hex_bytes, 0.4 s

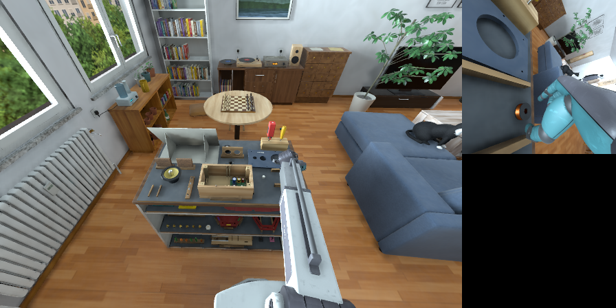R 403 807 672, 27 93 -23, 63 1 78, 31, tips 15 13 122, 15 82 123, 7 37 87, -9 31 78, -18 32 70. Base. Camera 879, 0 69 73, 100 0 0

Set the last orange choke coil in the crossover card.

87F80E94A7DC7D480EA98800800800800800800800800800800800800800800800800800800
